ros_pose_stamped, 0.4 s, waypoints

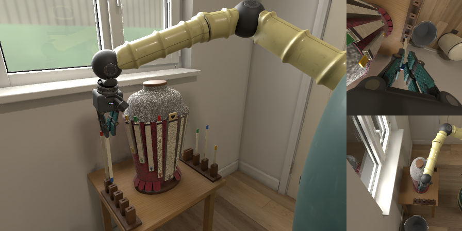R 727 279 328, 25 0 -97, -2 100 0, 11. Base. Camera 57 496 627, 75 -56 -35, -60 -80 0
pose: {position: {x: 0.7267, y: 0.2791, z: 0.3278}, orientation: {x: -0.009, y: 0.992, z: 0.001, w: 0.128}}
gripper: {position: 0.0109}
base: {forward: 0.0000, left: 0.0000, turn_left: 0.000}

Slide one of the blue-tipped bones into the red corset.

pose: {position: {x: 0.6798, y: 0.2728, z: 0.4817}, orientation: {x: 0.098, y: 0.984, z: -0.028, w: 0.147}}
gripper: {position: 0.0000}
